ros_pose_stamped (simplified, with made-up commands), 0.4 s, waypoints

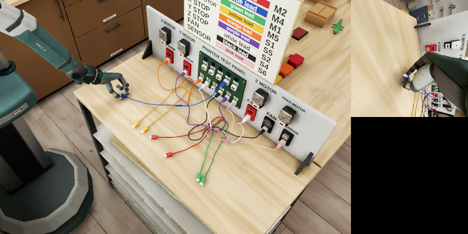R 327 482 14, 55 11 -83, -14 99 4, 11, tips 14 29 124, 15 65 125, 7 44 72. Base. Camera 1142 22 1009, -45 42 -78, 69 72 -1
pose: {position: {x: 0.3274, y: 0.4822, z: 0.0139}, orientation: {x: -0.060, y: 0.954, z: 0.039, w: 0.290}}
gripper: {position: 0.0109}
thumb: {thumb_x: 0.0136, thumb_y: 0.0287, thumb_z: 0.1241}
index: {index_x: 0.0150, index_y: 0.0650, index_z: 0.1252}
middle: {middle_x: 0.0066, middle_y: 0.0442, middle_z: 0.0717}
base: {forward: 0.0000, left: 0.0000, turn_left: 0.000}

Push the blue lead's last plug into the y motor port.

pose: {position: {x: 0.3288, y: 0.4836, z: 0.0279}, orientation: {x: -0.113, y: 0.949, z: -0.009, w: 0.294}}
gripper: {position: 0.0163}
thumb: {thumb_x: 0.0169, thumb_y: 0.0237, thumb_z: 0.1250}
index: {index_x: 0.0149, index_y: 0.0649, index_z: 0.1256}
middle: {middle_x: 0.0066, middle_y: 0.0442, middle_z: 0.0729}
base: {forward: 0.0003, left: 0.0000, turn_left: 0.000}
